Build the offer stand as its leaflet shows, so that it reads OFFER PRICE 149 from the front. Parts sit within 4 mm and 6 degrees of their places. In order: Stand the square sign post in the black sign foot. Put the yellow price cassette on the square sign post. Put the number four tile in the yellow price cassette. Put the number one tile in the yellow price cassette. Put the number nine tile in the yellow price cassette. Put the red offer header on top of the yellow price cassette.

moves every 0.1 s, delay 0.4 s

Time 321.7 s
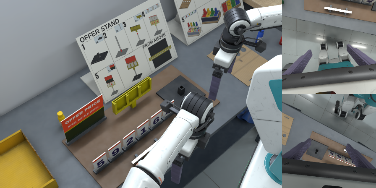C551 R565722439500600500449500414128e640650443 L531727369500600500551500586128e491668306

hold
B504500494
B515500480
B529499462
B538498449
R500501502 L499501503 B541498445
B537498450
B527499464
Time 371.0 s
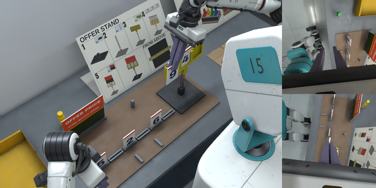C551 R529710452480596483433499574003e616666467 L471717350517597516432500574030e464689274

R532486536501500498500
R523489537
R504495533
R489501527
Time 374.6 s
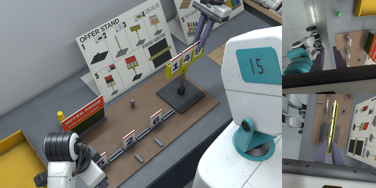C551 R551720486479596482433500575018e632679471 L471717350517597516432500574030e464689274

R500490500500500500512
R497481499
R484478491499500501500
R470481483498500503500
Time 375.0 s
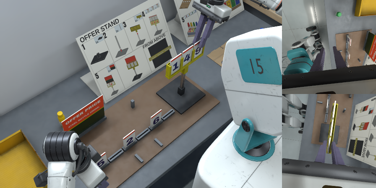C551 R551720486479596482433500575018e632679471 L471717350517597516432500574030e464689275

R460489478497500504500
R455497475497500505500e476491500
R453501474497500505500e476492499
R453501474497500506500e474496500
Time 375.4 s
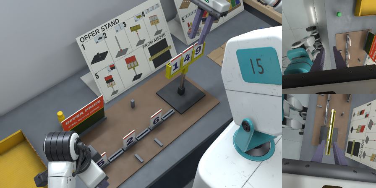C551 R545712482477595480433500575030e626675470 L471717350517597516432500574030e464689275

R453502474496500506500e473498499
R453503474496500506500
R452505475497500506500
R452508475497500507500
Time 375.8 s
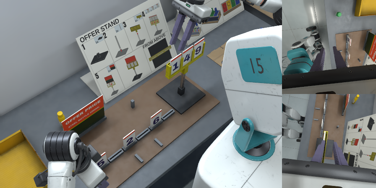C551 R524711471471592476433498575030e614672470 L471717350517597516432500574030e464689274

R453511477496500507500
R454513478496500507500
R454516479496500507500e471509497
R454517479496500507500e471509495
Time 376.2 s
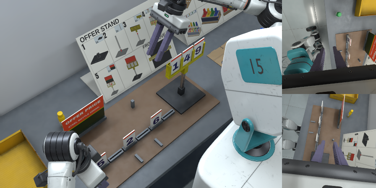C551 R504714460463588471433497574030e601672469 L471717350517597516432500574030e464689275

R454517479496500507500
R454518479496500507500
R453518480496500507500
R454518480497500507500
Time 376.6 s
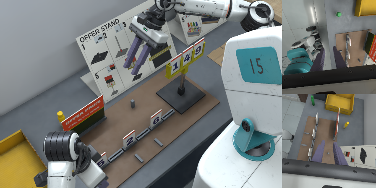C551 R486719451457583466433496574030e591675468 L471717350517597516432500574030e464689275

R457518481497500507500
R463519484497500506500
R477518491498500504500
R490515497
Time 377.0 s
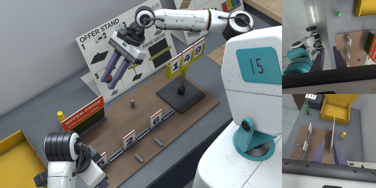C551 R463728440449576460433494574030e573683463 L471717350517597516432500574030e464689275

R498509500
hold
hold
hold
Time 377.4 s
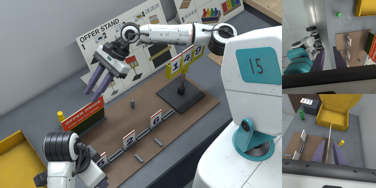C551 R452736435445572457433493574030e565691459 L471717350517597516432500574030e464689275

R500507502
R499514503
R499520503
R499521501
R499519501
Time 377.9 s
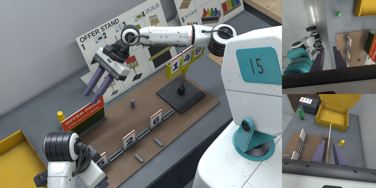C551 R452737435444572458434492574030e565691460 L471717350517597516432500574030e464689274

R500513500
R500507500
Re501498500
hold
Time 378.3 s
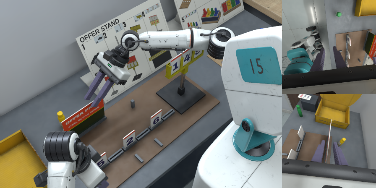C551 R452745436445572458433492574030e564696460 L471717350517597516432500574030e464689274

R500499499500500500470
hold
R500500500
hold
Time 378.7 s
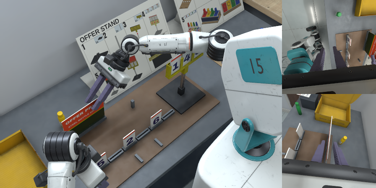C551 R452748437444571458434492574030e564696460 L471717350517597516432500574030e464689274

hold
hold
R500499500
R501490500
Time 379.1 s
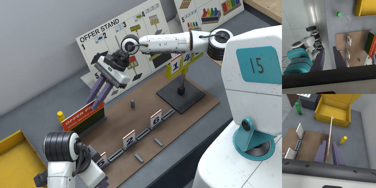C551 R452748436444572458434492574003e564696460 L471717350517597516432500574030e464689274

R502479499
R505465500
R509457502
R520457510
R530462517499500500500
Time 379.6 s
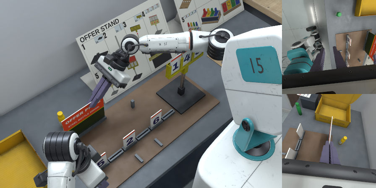C551 R452745436444572458434492574002e565694460 L471717350517597516432500574030e464689274

R535467521498500499500e530483513
R536470522
R536470522499499499500
R536470523499499499500
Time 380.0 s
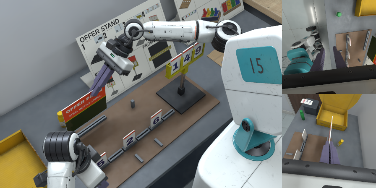C551 R459727439444572458434492575002e573685464 L470717350517597516432500574030e464689274

R537470523498500498500
R537470523
R536470523499500499500
R536470523499499499500
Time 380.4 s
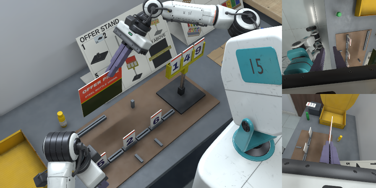C551 R474714449445571457434494575002e586680469 L471717350517597516432500574030e464689274

R536470523499500499500e517488500
R536470523499500498500
R537471523499500498500
R538474523499500499500
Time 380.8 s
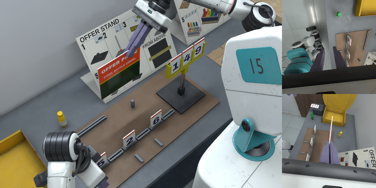C551 R489702458446571456434496575002e594677470 L471717350517597516432500574030e464689274

R540478524
R542483525499500499500
R543488525
R544493525
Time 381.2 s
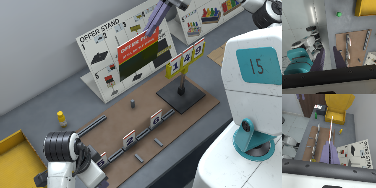C551 R507688469447572454434499575002e603672470 L471717350517597516432500574030e464689274

R545496525
R544498521e520500500
R536502505
R526505491
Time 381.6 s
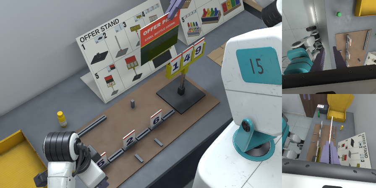C551 R526681480448572454434500575002e611672470 L471717350517597516432500574030e464689274

R514508490
R505510495
R501507498
hold
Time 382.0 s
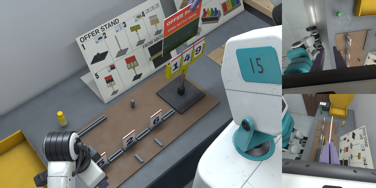C551 R543681486448572454434500575002e622674471 L471717350517597516432500574030e464689274

hold
hold
R499503500
R500505500500499501500
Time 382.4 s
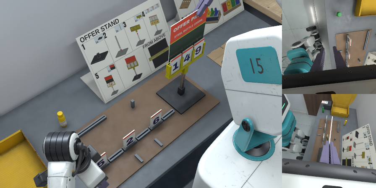C551 R546684483448572454434501575002e626677471 L471717350517597516432500574030e464689274

R501506500
R500505500
R500505500
R500506500
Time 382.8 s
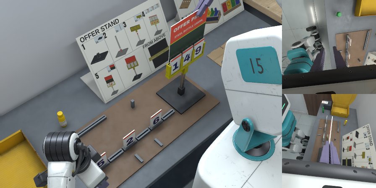C551 R545685483448572453434501575002e626677471 L471717350517597516432500574030e464689274

hold
hold
R500500500
hold
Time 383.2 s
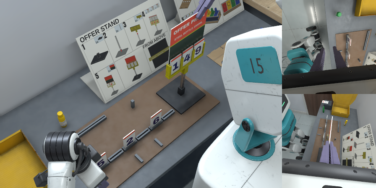C551 R546687483448571453433500574002e628679472 L471717350517597516432500574030e464689274

R500502500
R500511500
R500521500
R500526500
R500526500
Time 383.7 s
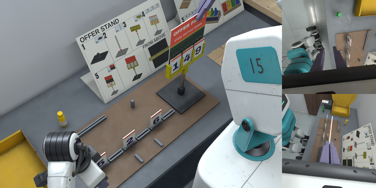C551 R546688483448571453433500574002e628679472 L471717350517597516432500574030e464689274

R500519500
R500510500500500500515
R500504500
hold
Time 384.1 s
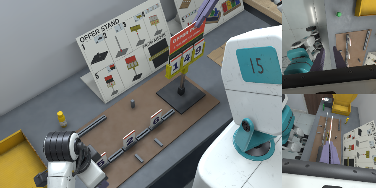C551 R545698483448571453433500574002e632685472 L471717350517597516432500574030e464689274

hold
hold
hold
hold
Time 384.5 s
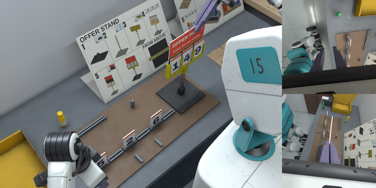C551 R546701483448571453433500574017e633686473 L471717350517597516432500574030e464689274

hold
R500489500500500500523e496491499
R501478498
R508471490
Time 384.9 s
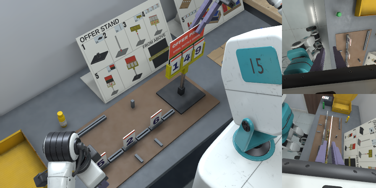C551 R546701483448571453433500574017e633686473 L471717350517597516432500574030e464689274

R518472480
R528482470
R531494466
R525499473
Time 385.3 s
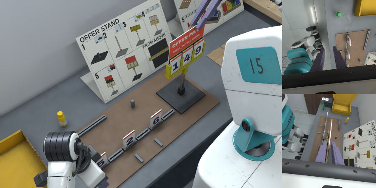C551 R547693482448571453433500574038e633682472 L470717350517597516432500574030e464689274

R516500482
R507500491
hold
hold
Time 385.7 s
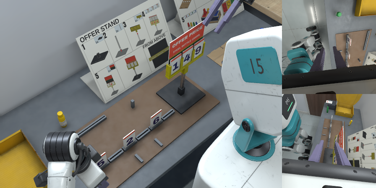C551 R559689469447571454434499575040e644686468 L471717350517597516432500574030e464689274

hold
hold
hold
hold
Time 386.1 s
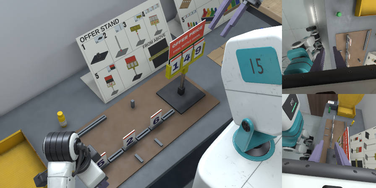C551 R560689467448571453433500574040e646687468 L471717350517597516432500574030e464689274

hold
hold
hold
hold
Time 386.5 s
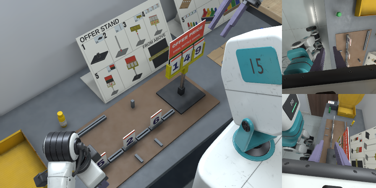C551 R560689467448571453433500574040e646687468 L471717350517597516432500574030e464689274

hold
hold
hold
hold
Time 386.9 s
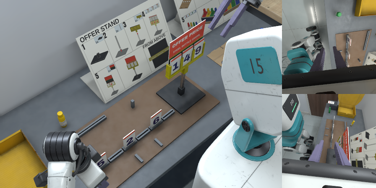C551 R560689467448571453433500574040e646687468 L471717350517597516432500574030e464689274

done
